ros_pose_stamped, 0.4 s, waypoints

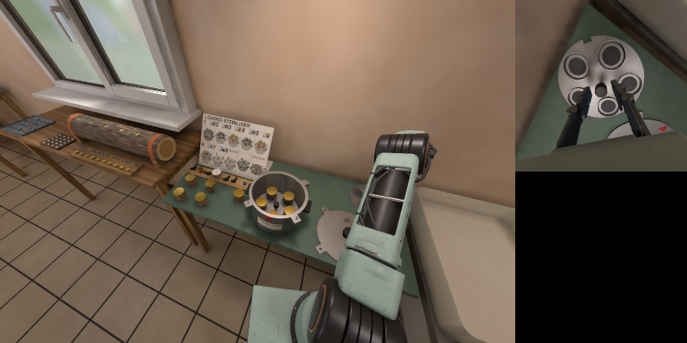R 563 -383 53, 0 0 -100, -83 -55 0, 46. Base. Camera 0 144 725, 70 7 -71, 11 -99 0
pose: {position: {x: 0.5632, y: -0.3832, z: 0.0534}, orientation: {x: -0.881, y: 0.473, z: 0.000, w: 0.002}}
gripper: {position: 0.0464}
base: {forward: 0.0000, left: 0.0000, turn_left: 0.000}

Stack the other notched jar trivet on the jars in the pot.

pose: {position: {x: 0.5632, y: -0.3832, z: 0.0535}, orientation: {x: -0.881, y: 0.473, z: 0.000, w: -0.002}}
gripper: {position: 0.0155}
base: {forward: 0.0001, left: -0.0003, turn_left: 0.001}
